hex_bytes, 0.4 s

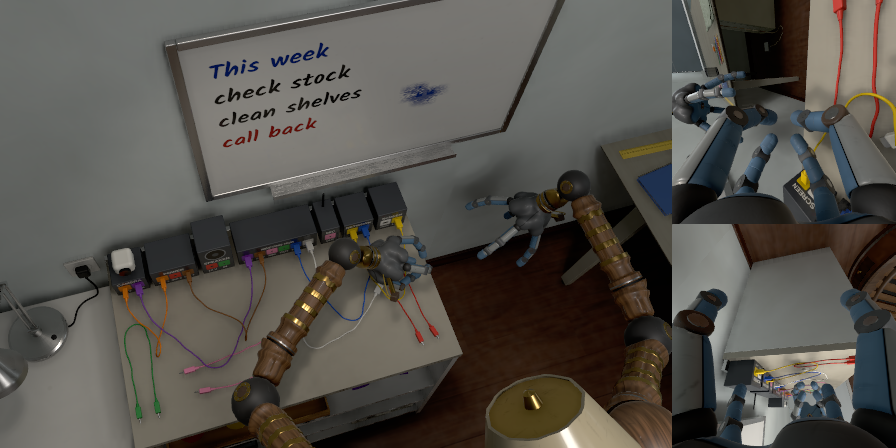R 532 1661 870, -50 86 -6, -52 -36 -77, 195, tips 0 -110 179, 109 0 179, 0 109 179, -109 0 179. L 298 1648 763, 76 62 20, -25 56 -79, 34, tips 0 27 179, 27 0 179, 0 -27 179, -28 0 178. Base. Camera 1755, 4 88 47, 100 -4 0

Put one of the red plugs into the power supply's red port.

8008008008008008000008008008008008008008008008008008008008DB90E8095FDA00A45D2B800800800800800800800800800800800800800800800
